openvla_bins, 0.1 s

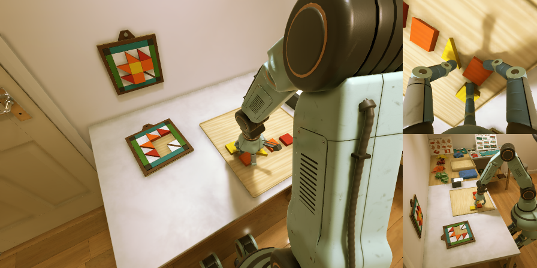R 200 79 743, 21 52 83, -83 54 -13, 56, tips 0 -36 147, 31 18 146, -31 18 147. Base. Camera 664, 0 -64 -77

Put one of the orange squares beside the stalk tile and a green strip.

128 129 129 128 128 128 99 128 128 128 128 128 128 128 128 128 128 128 128
